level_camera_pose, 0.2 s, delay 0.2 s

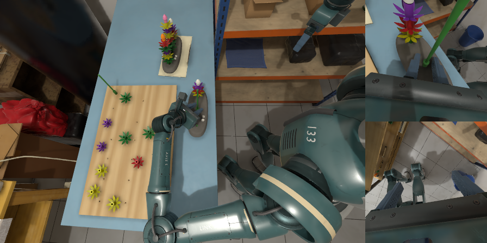R 404 480 472, 0 100 0, 74 0 68, 110. L 6 632 283, 53 64 55, 72 0 -69, 27. Base. Camera 681, -8 94 33, 100 9 0
R601620368500600500574500568110 L502658321553564555572500431027 B500500500

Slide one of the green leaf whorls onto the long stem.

L500656319553564555572499431030
